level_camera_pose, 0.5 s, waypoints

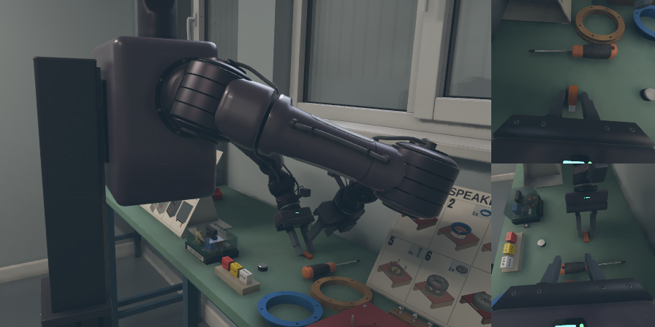R 199 381 995, -32 77 56, 86 0 51, 46. L 182 481 1116, 31 79 -54, -87 0 -50, 30. Base. Camera 498, 0 20 98, 100 -2 0
R550595499468577556586500551046 L545620529531579446413500450030 B500500500

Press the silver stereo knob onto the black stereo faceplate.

R550595499468577556587500550046 L546620529531579447413500450040
